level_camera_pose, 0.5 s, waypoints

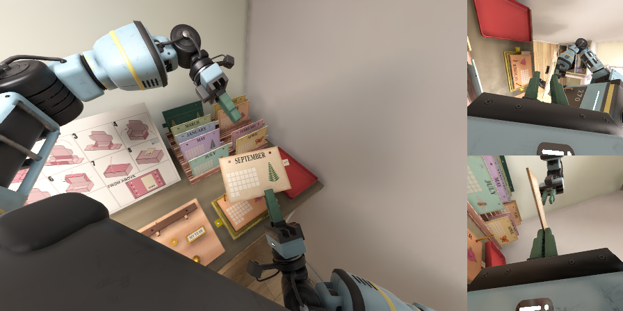R 86 344 190, -25 -45 86, 8 -89 -44, 3. L 4 234 360, 59 64 -49, 18 -70 -69, 22. Base. Head 22 47. Camera 515, 0 73 68, 100 0 0
R522586297475455586508411456003 L501559340559564451518430431022 B500500500 E500500

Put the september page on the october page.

R522603301447494585501400493000 L494564376552585495541469414022 E499500
